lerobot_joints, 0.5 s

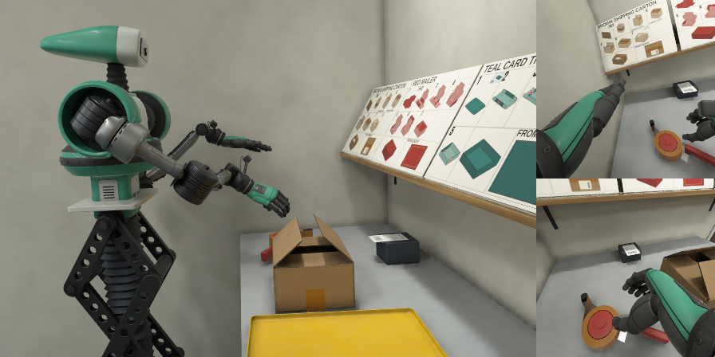R joints 52 -6 -86 78 -2 -78 133, 464 219 174, 34 52 -78, 86 -52 3, 55, tips 15 12 125, 21 81 125, 4 82 125, -12 82 122, -27 84 109. L joints -21 23 41 144 45 -73 24, 371 368 332, 40 -23 -88, -88 -36 -30, 27, tips 55 -104 74, 26 -141 100, 4 -151 106, -18 -145 97, -40 -123 85. Torso joints 393. Base. Camera 419 -1352 503, 1 99 -14, 100 -2 -6
{"right_j1.pos": 51.6, "right_j2.pos": -6.1, "right_j3.pos": -85.9, "right_j4.pos": 77.7, "right_j5.pos": -1.5, "right_j6.pos": -77.8, "right_j7.pos": 132.9, "right_grip.pos": 57, "right_thumb_x.pos": 15.3, "right_thumb_y.pos": 11.6, "right_thumb_z.pos": 124.6, "right_index_x.pos": 21.3, "right_index_y.pos": 81.5, "right_index_z.pos": 124.9, "right_middle_x.pos": 4.4, "right_middle_y.pos": 82.0, "right_middle_z.pos": 125.2, "right_ring_x.pos": -12.4, "right_ring_y.pos": 82.4, "right_ring_z.pos": 121.7, "right_little_x.pos": -27.1, "right_little_y.pos": 83.9, "right_little_z.pos": 109.4, "left_j1.pos": -21.4, "left_j2.pos": 23.4, "left_j3.pos": 40.8, "left_j4.pos": 143.6, "left_j5.pos": 44.6, "left_j6.pos": -72.6, "left_j7.pos": 24.1, "left_grip.pos": 28, "left_thumb_x.pos": 55.1, "left_thumb_y.pos": -104.0, "left_thumb_z.pos": 74.2, "left_index_x.pos": 26.1, "left_index_y.pos": -141.2, "left_index_z.pos": 99.9, "left_middle_x.pos": 4.1, "left_middle_y.pos": -150.5, "left_middle_z.pos": 105.8, "left_ring_x.pos": -17.7, "left_ring_y.pos": -144.8, "left_ring_z.pos": 96.9, "left_little_x.pos": -39.8, "left_little_y.pos": -123.5, "left_little_z.pos": 84.8, "t1.pos": 393.0, "forward.pos": 0.0, "left.pos": 0.0, "turn_left.pos": 0.0}

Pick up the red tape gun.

{"right_j1.pos": 52.9, "right_j2.pos": -5.9, "right_j3.pos": -85.6, "right_j4.pos": 79.9, "right_j5.pos": -1.5, "right_j6.pos": -79.7, "right_j7.pos": 132.4, "right_grip.pos": 58, "right_thumb_x.pos": 15.3, "right_thumb_y.pos": 11.5, "right_thumb_z.pos": 124.6, "right_index_x.pos": 21.3, "right_index_y.pos": 81.6, "right_index_z.pos": 124.9, "right_middle_x.pos": 4.4, "right_middle_y.pos": 82.0, "right_middle_z.pos": 125.2, "right_ring_x.pos": -12.4, "right_ring_y.pos": 82.3, "right_ring_z.pos": 121.7, "right_little_x.pos": -27.1, "right_little_y.pos": 84.0, "right_little_z.pos": 109.4, "left_j1.pos": -20.1, "left_j2.pos": 23.7, "left_j3.pos": 41.1, "left_j4.pos": 143.6, "left_j5.pos": 45.1, "left_j6.pos": -74.2, "left_j7.pos": 24.2, "left_grip.pos": 29, "left_thumb_x.pos": 55.1, "left_thumb_y.pos": -103.9, "left_thumb_z.pos": 74.3, "left_index_x.pos": 26.4, "left_index_y.pos": -143.7, "left_index_z.pos": 96.2, "left_middle_x.pos": 4.1, "left_middle_y.pos": -153.4, "left_middle_z.pos": 101.6, "left_ring_x.pos": -17.7, "left_ring_y.pos": -145.2, "left_ring_z.pos": 96.5, "left_little_x.pos": -39.9, "left_little_y.pos": -124.5, "left_little_z.pos": 84.0, "t1.pos": 339.9, "forward.pos": -0.1, "left.pos": 0.2, "turn_left.pos": 0.0}
